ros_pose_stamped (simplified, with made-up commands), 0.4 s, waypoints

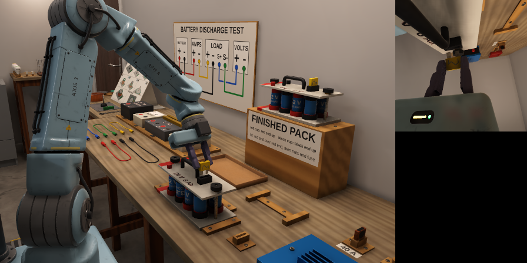R 430 28 138, -1 -60 -80, 100 -1 0, 27. Camera -21 -648 467, 51 81 -29, 85 -53 0
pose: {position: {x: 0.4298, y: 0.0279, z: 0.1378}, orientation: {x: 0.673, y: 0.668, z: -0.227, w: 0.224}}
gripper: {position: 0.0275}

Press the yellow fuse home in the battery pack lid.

pose: {position: {x: 0.4302, y: 0.0268, z: 0.1334}, orientation: {x: 0.673, y: 0.668, z: -0.226, w: 0.223}}
gripper: {position: 0.0187}
